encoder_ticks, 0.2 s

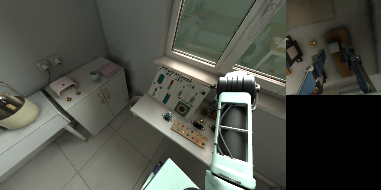R joints -28 70 -33 61 37 58 78, 657 140 98, 0 0 -100, 99 12 0, 44. Torso joints 388. Base. Camera -28 190 798, 43 45 -78, 72 -69 0
1727,2844,1677,2743,2467,2713,2933,44,388,0,0,2048

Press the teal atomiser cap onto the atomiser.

1729,2853,1682,2745,2470,2697,2929,44,388,0,0,2048
